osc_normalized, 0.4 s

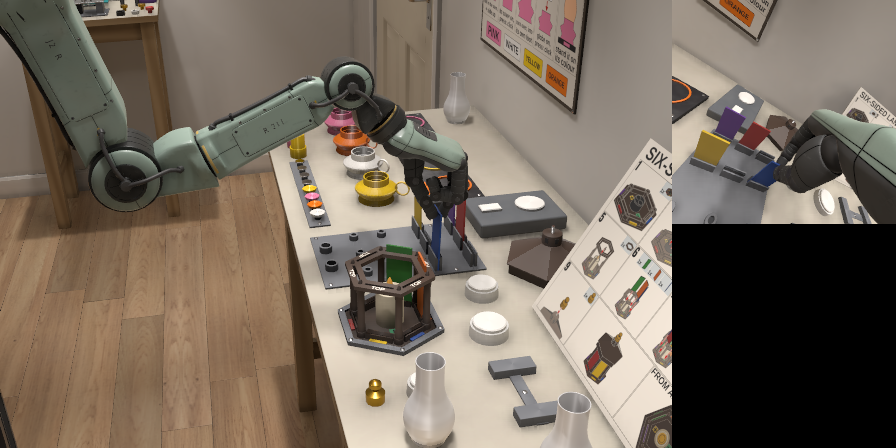R 641 -127 959, 7 -3 -100, 90 -43 7, 0, tips 20 48 148, 22 66 150, 8 53 88, -13 48 78. Base. Camera 20 -1108 1556, 36 80 -47, 90 -43 -3

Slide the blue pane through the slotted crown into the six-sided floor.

[-0.012, -0.012, 0.307, 0.000, -0.003, -0.112, 1.00, 0.000, 0.000, 0.000, 0.000, 0.000, 0.000, 0.000, 0.001, -0.020, 0.000, 0.000, -0.019, 0.000, 0.000, 0.000]
